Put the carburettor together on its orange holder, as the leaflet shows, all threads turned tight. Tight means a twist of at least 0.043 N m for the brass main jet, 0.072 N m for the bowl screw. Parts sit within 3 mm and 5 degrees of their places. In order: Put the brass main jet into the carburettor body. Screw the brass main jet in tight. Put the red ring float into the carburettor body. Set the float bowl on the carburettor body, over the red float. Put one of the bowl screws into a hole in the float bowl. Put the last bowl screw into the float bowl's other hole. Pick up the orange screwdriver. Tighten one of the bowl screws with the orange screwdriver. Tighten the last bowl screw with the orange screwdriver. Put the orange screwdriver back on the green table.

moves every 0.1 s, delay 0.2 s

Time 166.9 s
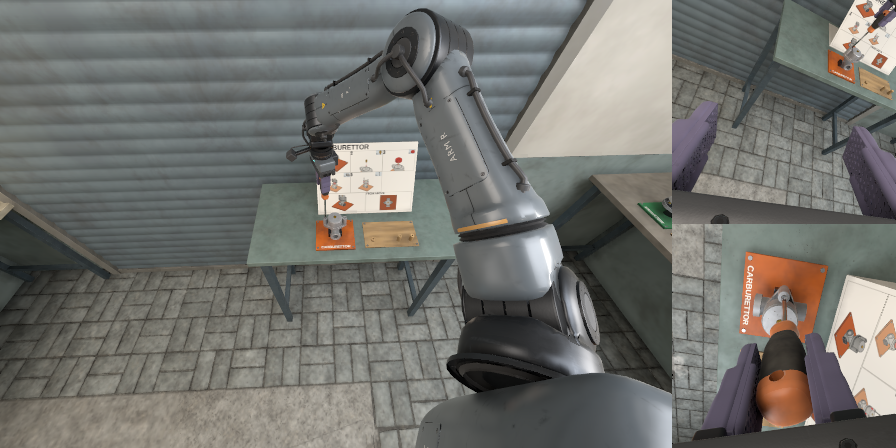C552 R489644399500600500464500593033e529532344 L383591217514553584595470503094e428576110 E435552

R500500500
R500503500
R500506500500504500500
R500505500500524500500
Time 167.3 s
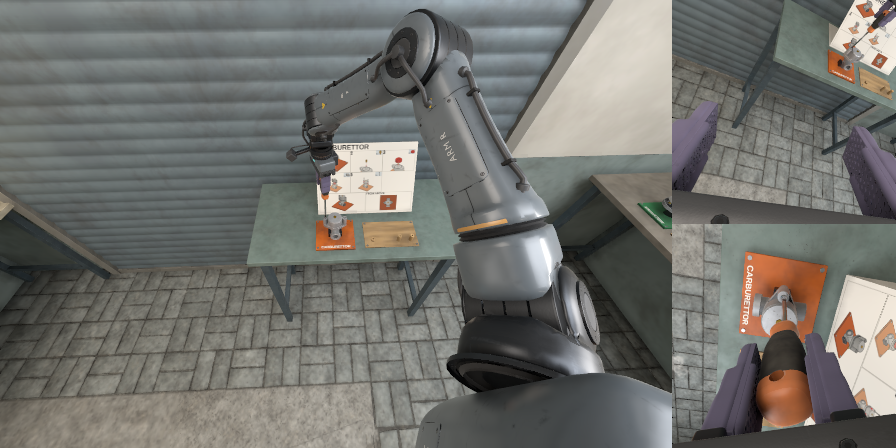C552 R489645399500600500463500593033e529533344 L383591217514553584595470503094e428576110 E435552

R500502501500545500500
R501502500500555500500
R501502500500558501500
R501502500500559501500
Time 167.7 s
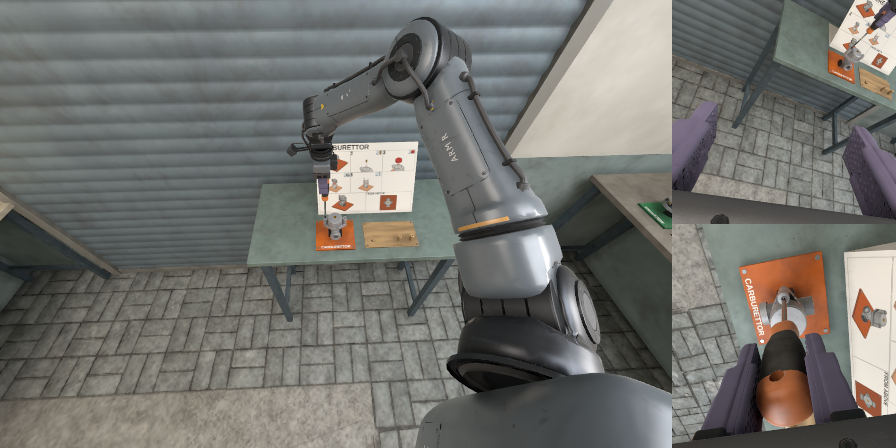C552 R489646399501600500519500598033e532536346 L383591217514553584595470503094e428576110 E435552

R501502500500558500500
R501502500500558500500
R501502500500558500500
R502502500500558501500
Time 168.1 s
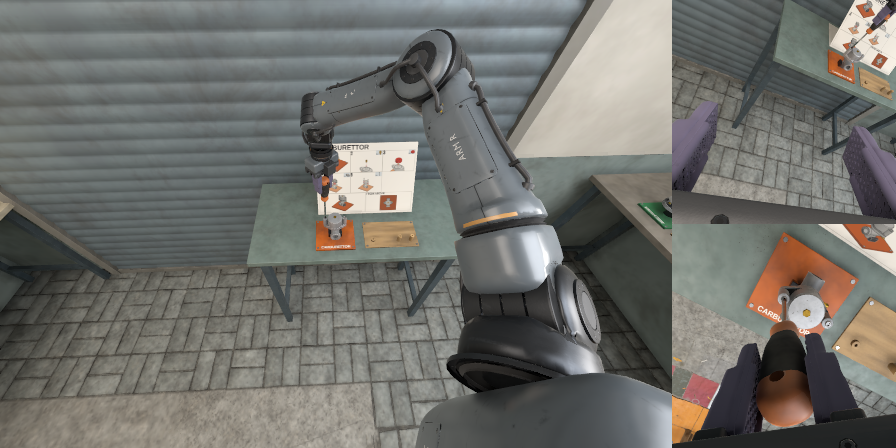C552 R489646399500600500587500548033e536541349 L383591217514553584595470503094e428576110 E435552

R502502500500558501500
R501502500500558500500e509516506
R501502499500559500500
R501502499500559500500
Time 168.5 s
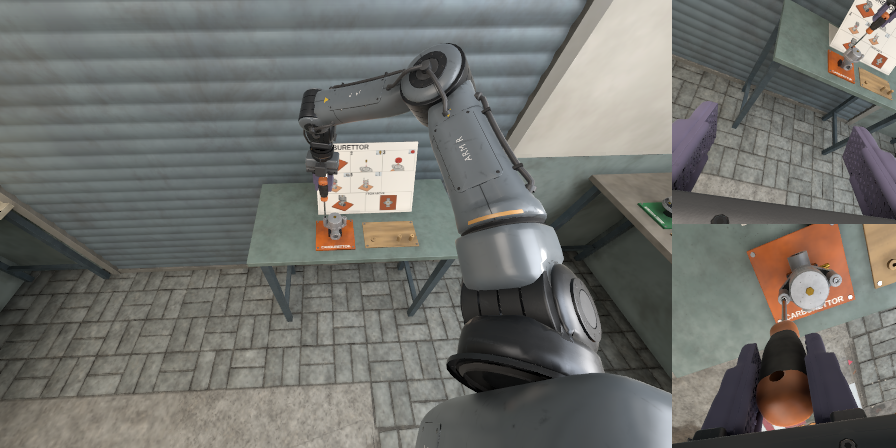C552 R489646399500600500594500465033e540546351 L383591217514553584595470503094e428576110 E435552

R501502499500558500500e502506502
R501502499500558500500e502500500
R501502499500558500500
R500502499500558500500e500501500
